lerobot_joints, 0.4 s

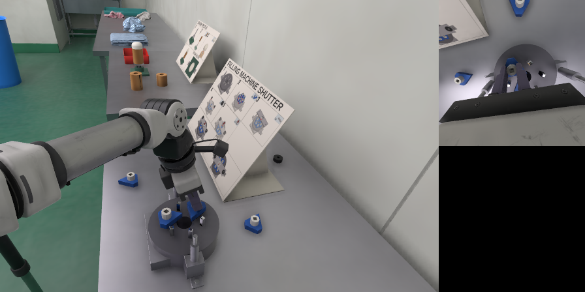R joints 57 97 -97 119 -100 70 49, 726 27 82, 27 7 -96, 27 -96 0, 19. Torso joints 684. Base. Camera 720 -371 503, 10 82 -56, 99 -6 8
{"j1.pos": 57.4, "j2.pos": 96.7, "j3.pos": -96.8, "j4.pos": 119.0, "j5.pos": -99.7, "j6.pos": 69.8, "j7.pos": 48.5, "grip.pos": 17, "t1.pos": 684.5, "forward.pos": 0.0, "left.pos": 0.0, "turn_left.pos": 0.0}

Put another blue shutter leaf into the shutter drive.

{"j1.pos": 57.3, "j2.pos": 96.2, "j3.pos": -97.6, "j4.pos": 118.9, "j5.pos": -100.6, "j6.pos": 69.4, "j7.pos": 48.7, "grip.pos": 0, "t1.pos": 684.5, "forward.pos": 0.0, "left.pos": 0.0, "turn_left.pos": 0.0}
